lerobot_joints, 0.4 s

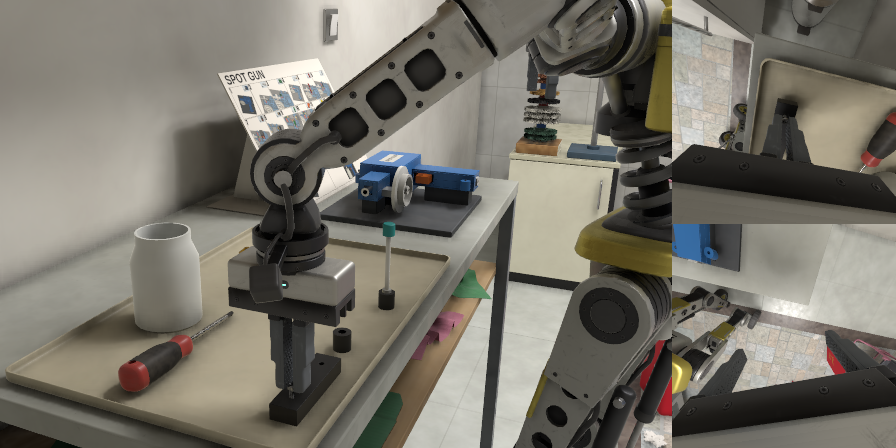R joints 108 78 -94 126 101 -98 4, 330 -309 221, 0 0 -100, 71 -71 0, 110. L joints 60 121 -104 90 108 -52 70, 94 650 44, -1 0 -100, 94 33 -1, 8. Torso joints 467. Base. Camera -328 1050 391, 64 -70 -31, -74 -68 1
{"right_j1.pos": 107.5, "right_j2.pos": 78.2, "right_j3.pos": -94.1, "right_j4.pos": 126.1, "right_j5.pos": 100.6, "right_j6.pos": -98.4, "right_j7.pos": 3.8, "right_grip.pos": 100, "left_j1.pos": 60.5, "left_j2.pos": 120.9, "left_j3.pos": -103.5, "left_j4.pos": 89.7, "left_j5.pos": 108.5, "left_j6.pos": -52.4, "left_j7.pos": 70.0, "left_grip.pos": 7, "t1.pos": 467.3, "forward.pos": 0.0, "left.pos": 0.0, "turn_left.pos": 0.0}

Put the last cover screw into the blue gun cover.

{"right_j1.pos": 107.5, "right_j2.pos": 78.1, "right_j3.pos": -94.1, "right_j4.pos": 126.1, "right_j5.pos": 100.6, "right_j6.pos": -98.4, "right_j7.pos": 3.7, "right_grip.pos": 100, "left_j1.pos": 58.5, "left_j2.pos": 124.8, "left_j3.pos": -95.8, "left_j4.pos": 93.1, "left_j5.pos": 108.0, "left_j6.pos": -58.4, "left_j7.pos": 67.8, "left_grip.pos": 6, "t1.pos": 467.3, "forward.pos": 0.0, "left.pos": 0.0, "turn_left.pos": 0.0}
